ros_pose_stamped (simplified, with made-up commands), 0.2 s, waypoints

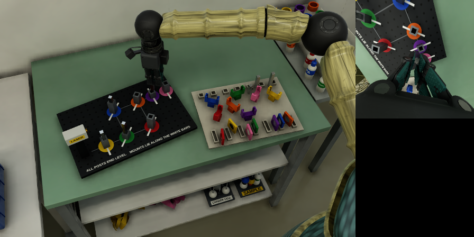R 842 30 933, -1 -1 -100, 74 -67 0, 11. Camera 82 354 1849, 51 -27 -81, -49 -87 -1
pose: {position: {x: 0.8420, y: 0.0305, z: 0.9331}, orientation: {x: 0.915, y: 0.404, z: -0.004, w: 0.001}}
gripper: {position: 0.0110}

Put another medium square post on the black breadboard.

pose: {position: {x: 0.8551, y: 0.0710, z: 0.9331}, orientation: {x: 0.927, y: 0.375, z: 0.000, w: 0.000}}
gripper: {position: 0.0081}
